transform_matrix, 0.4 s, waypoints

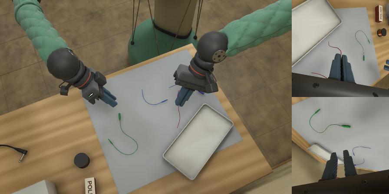R 831 185 119, -10 60 -80, -67 -63 -39, 15. L 738 387 142, 53 -13 -84, 35 -87 36, 3. Camera 1090 464 914, -37 -21 -90, -48 88 -1
right matrix: 0.738 -0.667 -0.104 0.831 -0.490 -0.635 0.598 0.185 -0.464 -0.390 -0.795 0.119; gripper: 0.015
left matrix: 0.775 0.348 0.528 0.738 0.481 -0.867 -0.134 0.387 0.411 0.357 -0.839 0.142; gripper: 0.003

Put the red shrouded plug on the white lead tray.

right matrix: 0.275 -0.961 -0.003 0.880 -0.851 -0.245 0.464 0.197 -0.447 -0.125 -0.886 0.097
left matrix: 0.923 0.176 0.343 0.752 0.186 -0.983 0.002 0.466 0.338 0.062 -0.939 0.135; gripper: 0.000
